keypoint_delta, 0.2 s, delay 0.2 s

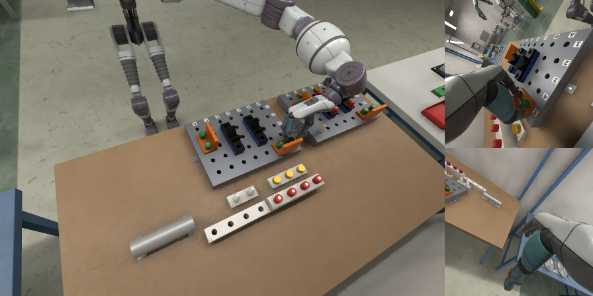R -575 359 439, 0 100 0, 38 0 -92, 119, tips 21 -14 152, 30 130 154, 6 130 155. L 316 586 424, 0 92 -39, 99 6 12, 14, tips 21 -34 153, 23 -83 155, 9 -54 90. Base. Camera 674, 7 85 52, 100 -9 0

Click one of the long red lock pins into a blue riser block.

R500500500t500500500 L499432491509500504500500499t500500500i499499500m499499503 B500500500
